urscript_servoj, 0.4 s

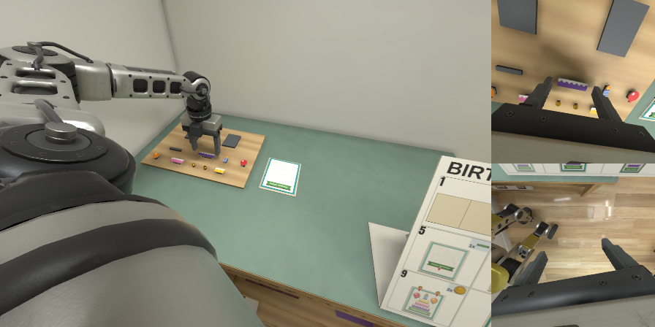R joints 130 71 -124 132 -78 85 11, 319 -271 1037, 0 0 -100, 71 -71 0, 100. L joints 61 91 -80 90 -89 71 31, 339 541 893, 0 -1 -100, 52 -85 1, 72. Torso joints 446. Base. Head 49 44. Camera 94 62 1323, 47 55 -69, 75 -66 0
servoj([2.2769, 1.2456, -2.1643, 2.2983, -1.3595, 1.4915, 0.1934]) # right
rq_move(24) # right
servoj([1.0622, 1.5801, -1.3911, 1.5731, -1.5592, 1.2439, 0.5381]) # left
rq_move(88) # left
set_torso([0.446])
set_base([0.000, 0.000, 0.0000])
set_head([0.8550, 0.7626])

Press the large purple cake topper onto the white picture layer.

servoj([2.2769, 1.2448, -2.1643, 2.2981, -1.3594, 1.4914, 0.1937]) # right
servoj([1.0496, 1.5729, -1.4009, 1.5660, -1.5627, 1.2211, 0.5387]) # left
set_base([0.000, 0.000, 0.0003])
set_head([0.8534, 0.7624])
